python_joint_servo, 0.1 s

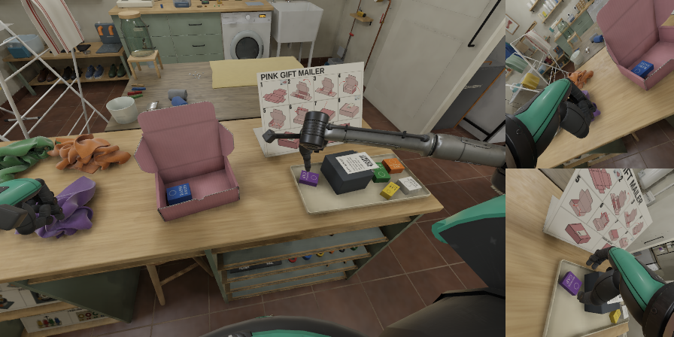R joints 59 66 -75 113 30 -82 77, 474 -342 115, -5 -20 -98, 88 -47 5, 60, tips 15 10 125, 24 84 125, 6 84 125, -9 40 66, -21 39 60. L joints 46 90 -58 134 46 -47 53, 420 270 195, 14 -3 -99, -98 15 -14, 0, tips 21 -44 80, 17 -47 124, 6 -44 75, -10 -40 66, -23 -39 60. Torso joints 365. Base. Head -19 46. Camera 87 -26 573, 64 -23 -73, -32 -95 1
right.servo_j([1.022, 1.159, -1.316, 1.964, 0.526, -1.430, 1.350])
right.gripper.move(0.060)
right.move_thumb(0.015, 0.010, 0.125)
right.move_index(0.024, 0.084, 0.125)
right.move_middle(0.006, 0.084, 0.125)
right.move_ring(-0.009, 0.040, 0.066)
right.move_little(-0.021, 0.039, 0.060)
left.servo_j([0.800, 1.580, -1.009, 2.347, 0.807, -0.814, 0.917])
left.gripper.move(0.000)
left.move_thumb(0.021, -0.044, 0.080)
left.move_index(0.017, -0.047, 0.124)
left.move_middle(0.006, -0.044, 0.075)
left.move_ring(-0.010, -0.040, 0.066)
left.move_little(-0.023, -0.039, 0.060)
torso.move(0.365)
base.move(0.000, 0.000, 0.000)
head.move(-0.328, 0.798)

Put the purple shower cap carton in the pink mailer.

right.servo_j([0.985, 1.115, -1.322, 1.867, 0.499, -1.470, 1.438])
right.gripper.move(0.059)
right.move_thumb(0.015, 0.009, 0.125)
right.move_ring(-0.010, 0.040, 0.065)
right.move_little(-0.021, 0.039, 0.059)
left.servo_j([0.800, 1.580, -1.009, 2.346, 0.808, -0.814, 0.916])
left.move_index(0.017, -0.048, 0.125)
left.move_ring(-0.010, -0.040, 0.067)
head.move(-0.327, 0.798)
